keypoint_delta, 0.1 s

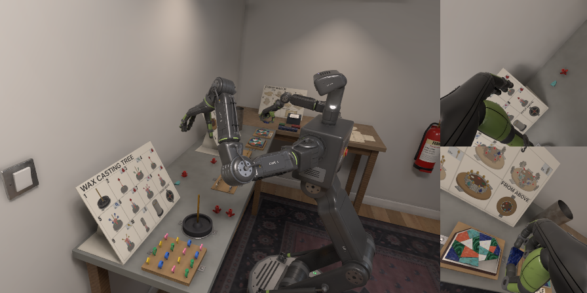R 362 571 1776, -1 100 0, -86 -1 50, 18, tips 16 23 107, 17 68 109, 6 45 64, -10 42 57, -22 42 52. L -59 376 998, -1 100 0, 84 1 -55, 96, tips 15 12 123, 21 -106 124, 4 -106 125, -13 -107 122, -28 -104 102. Base. Camera 736, 3 40 92, 100 -7 0

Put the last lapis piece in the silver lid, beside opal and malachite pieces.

R499531501483499503517499497t500504498i501493497m500500499r500500500l501499500 L500500500 B500500500
